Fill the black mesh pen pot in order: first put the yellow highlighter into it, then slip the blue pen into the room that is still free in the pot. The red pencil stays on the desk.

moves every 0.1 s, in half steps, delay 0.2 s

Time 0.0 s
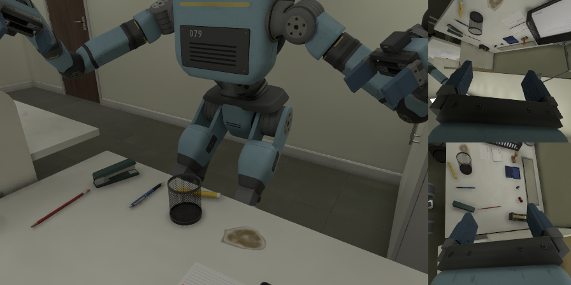C525 R390525434547564438455457422094e364559540 L571540385427566481520494402094e649571460

hold
L490506506
L476514511500500500490
L455524521500504498500
L439536528502506496484
L429546536502510496500
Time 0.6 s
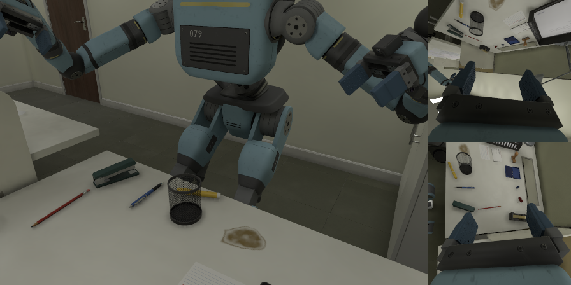C525 R390525434546564438454457422094e364559540 L566543388427566482519494402084e649572460

L423552540504512494483
L421556542504512492500
L421558542502512492489
L423562542502514494500
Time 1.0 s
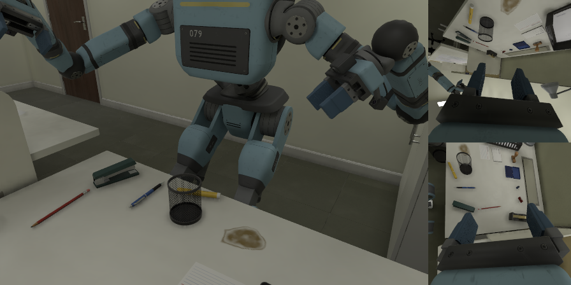C525 R390525434546564438455457422094e364559540 L549555396429570489511496401051e649571458

L425564540502514494500
L427568538502514492500
L429570536502512492500
L433572536502512494500e459534479
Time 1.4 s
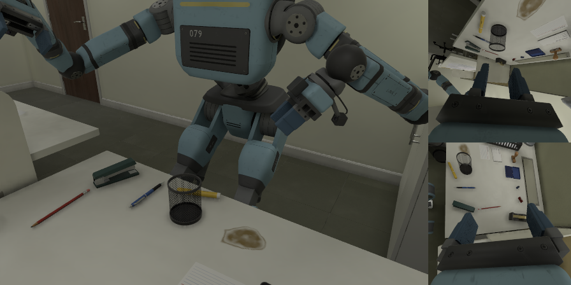C525 R390525434546564438455457422094e364559540 L532569405433574498500497400040e646570451

L433576534502514494500
L435580532502514492500
L439580530500512492500
L443584526500512492500
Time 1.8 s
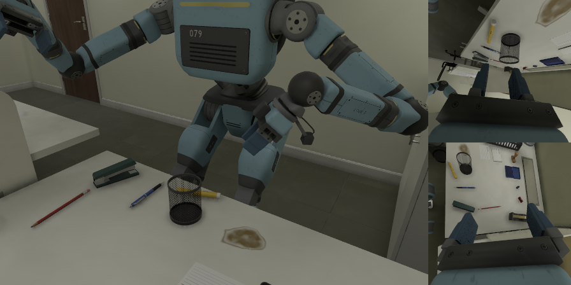C525 R390525434546564438455457422094e364559540 L517586413437577506490499401040e635578447

L447588524500512492500
L453584521500510494500
L462576515500506496500
L474562509
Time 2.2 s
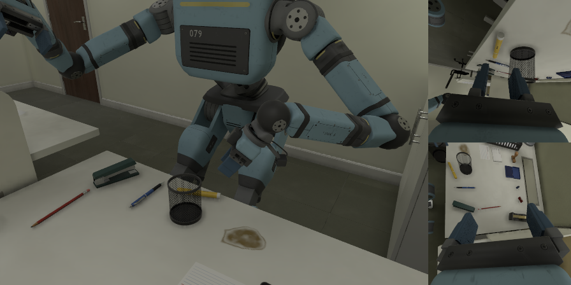C525 R390525434546564438455457422094e364559540 L506604418442581511481500402040e624589447

L484544503
L492524502
hold
hold
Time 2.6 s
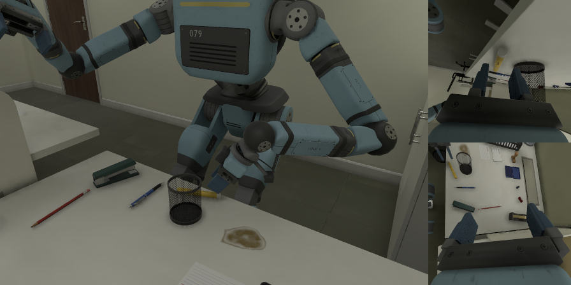C525 R390525434547564438455457422094e364559540 L501615419443581512480500402040e620593450

L500500500
hold
L498504500
L492516504500502500500
L488530506
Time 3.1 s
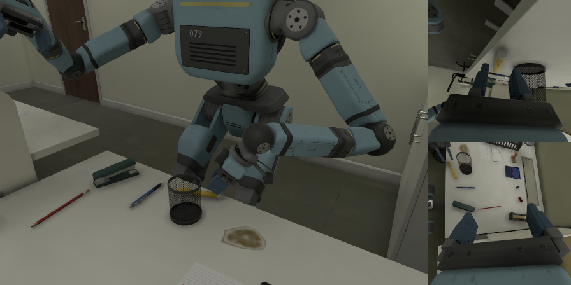C525 R390525434547564438455457422094e364559540 L501615420443581511480500402040e620594450

L490532504
L494524502
L496512502
hold
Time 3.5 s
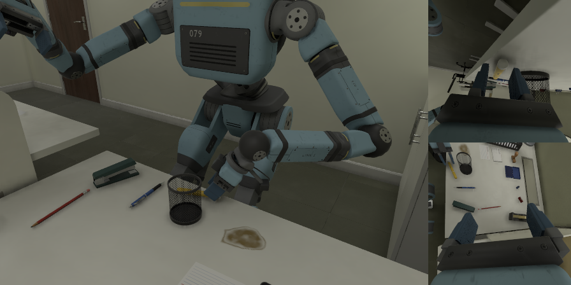C525 R390525434547564438455457422094e364559540 L499621420443581512479500402040e618596451

hold
L500500500500500500460
hold
hold
hold
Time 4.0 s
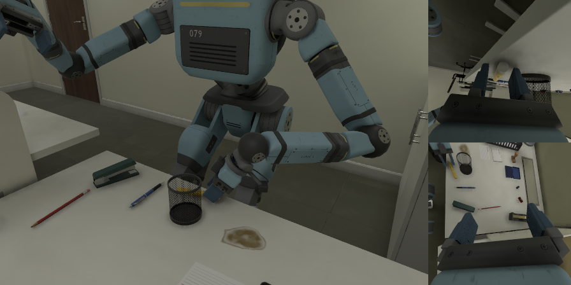C525 R390525434547564438455457422094e364559540 L499622421443581512479500402030e618596452

hold
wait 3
L500480500
L498458498
L496436494498502502500
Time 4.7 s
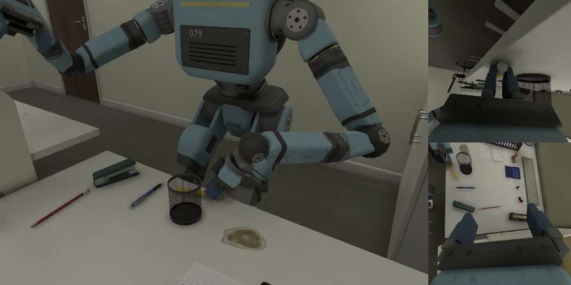C525 R390525434547564438455457422094e364559540 L499621421443581512479500402015e618596451

L492422488494504502500
L490434488486512504500
L492454490476520505500
L494468490472522505500
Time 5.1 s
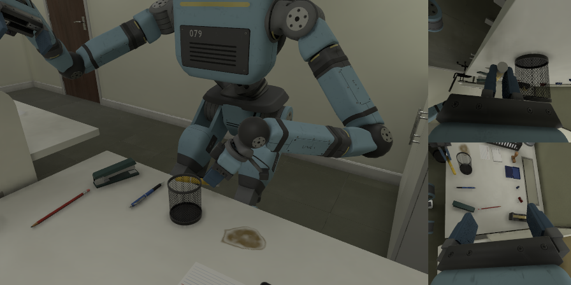C525 R390525434547564438455457422094e364559540 L498607419442581510477496403015e616593445

L494472490470522503500
L492474490470524503500
L492476490470522501500
L494476490470522501500
